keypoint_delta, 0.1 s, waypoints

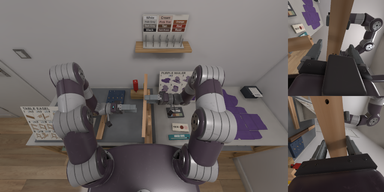R 14 533 376, -100 -1 -1, 1 -94 -33, 60. L -56 549 320, 100 1 1, 1 -94 -35, 86. Base. Head -1 53. Camera 925, 0 80 60, 100 0 0

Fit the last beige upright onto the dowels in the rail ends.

R500500500500489497500509503 L500500500500500500500500500 B500500500 E502499
